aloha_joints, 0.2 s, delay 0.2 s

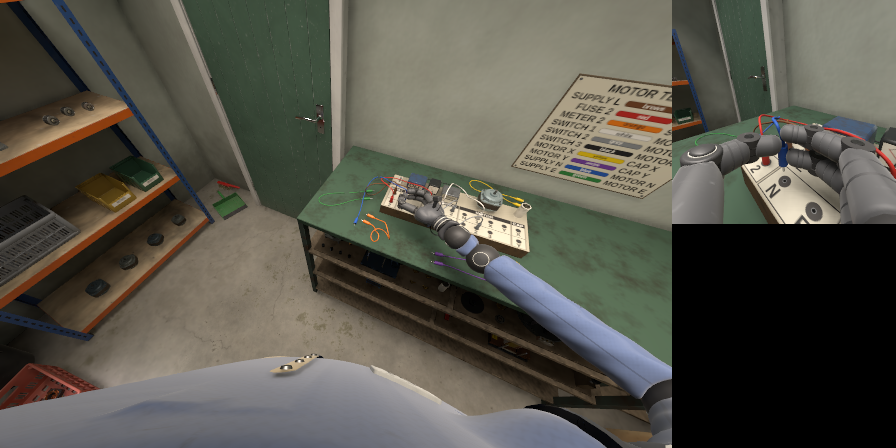R joints 22 50 -49 111 4 -10 146, 825 -140 114, 80 59 -12, 58 -81 -13, 1, tips 0 -14 159, 15 5 160, -15 14 160. Torso joints 781. Base. Camera 129 7 750, 60 12 -79, 19 -98 -1
[0.385, 0.875, -0.863, 1.939, 0.077, -0.179, 2.555, 0.01, 0.000, -0.014, 0.159, 0.015, 0.005, 0.160, -0.015, 0.014, 0.160, 0.781, 0.000, 0.000, 0.000]

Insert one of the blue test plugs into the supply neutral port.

[0.373, 0.879, -0.866, 1.935, 0.085, -0.172, 2.534, 0.00, 0.000, -0.011, 0.157, 0.015, 0.002, 0.158, -0.015, 0.009, 0.158, 0.781, 0.000, 0.000, 0.000]
